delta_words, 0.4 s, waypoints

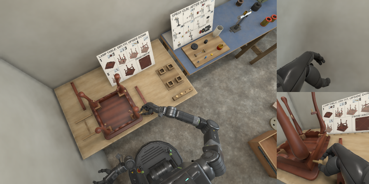R 31 1135 211, -69 65 -33, -48 -7 87, 4, tips 15 33 124, 16 59 125, 7 45 63, -10 43 56, -22 42 50. L -262 1098 -222, -90 43 -8, 21 58 79, 54, tips 15 -12 125, 24 -81 126, 6 -82 126, -10 -40 66, -21 -39 60. Base. Camera 1181, 0 95 31, 100 0 0

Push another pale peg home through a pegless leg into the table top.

R left 9 near 6 close 4t501514495i502485495m500500500r500499500l501499501 L open 1t500500500i500500500r500500500l500500500 B500500500
